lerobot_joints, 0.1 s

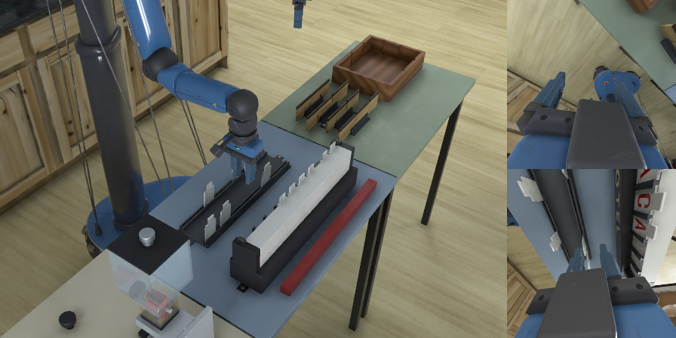R joints 39 9 92 0 -101 -100, 403 -473 179, 0 0 -100, 87 -49 0, 32. L joints 23 17 86 0 -103 -23, 501 395 202, 0 0 -100, 0 -100 0, 94. Torso joints 845. Base. Camera 553 -1627 1202, -8 75 -65, 99 11 0
{"right_j1.pos": 38.7, "right_j2.pos": 9.2, "right_j3.pos": 91.9, "right_j4.pos": 0.3, "right_j5.pos": -101.1, "right_j6.pos": -99.5, "right_grip.pos": 34, "left_j1.pos": 23.1, "left_j2.pos": 16.7, "left_j3.pos": 85.9, "left_j4.pos": 0.0, "left_j5.pos": -102.6, "left_j6.pos": -23.1, "left_grip.pos": 100, "t1.pos": 845.0, "forward.pos": 0.0, "left.pos": 0.0, "turn_left.pos": 0.0}

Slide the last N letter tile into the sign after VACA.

{"right_j1.pos": 40.7, "right_j2.pos": 1.4, "right_j3.pos": 99.6, "right_j4.pos": 0.2, "right_j5.pos": -101.3, "right_j6.pos": -101.5, "right_grip.pos": 34, "left_j1.pos": 23.1, "left_j2.pos": 16.7, "left_j3.pos": 85.9, "left_j4.pos": 0.0, "left_j5.pos": -102.6, "left_j6.pos": -23.1, "left_grip.pos": 100, "t1.pos": 845.0, "forward.pos": 0.1, "left.pos": 0.0, "turn_left.pos": 0.0}
